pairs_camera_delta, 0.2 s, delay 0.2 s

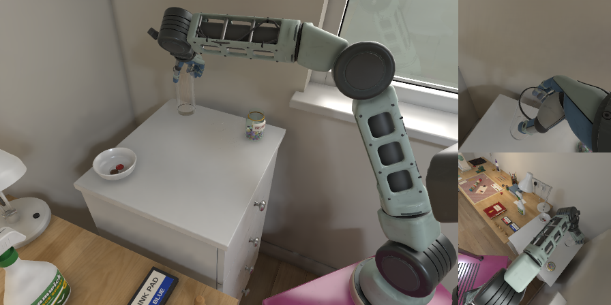R -139 -236 908, -33 59 74, 51 -54 67, 57, tips 13 5 105, 18 74 106, 3 75 105, -11 70 102, -23 71 92. Camera 1465, 4 -75 -66

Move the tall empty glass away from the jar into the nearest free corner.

position x=-32 y=+2 z=+34 rotation rx=+0.2 ry=-0.1 rz=+0.1 grip=-15 thumb thumb_x=+1 thumb_y=+22 thumb_z=-3 index index_x=-1 index_y=-12 index_z=+0 middle middle_x=+1 middle_y=-6 middle_z=-1 ring ring_x=+0 ring_y=-3 ring_z=+0 little little_x=+0 little_y=+0 little_z=+0
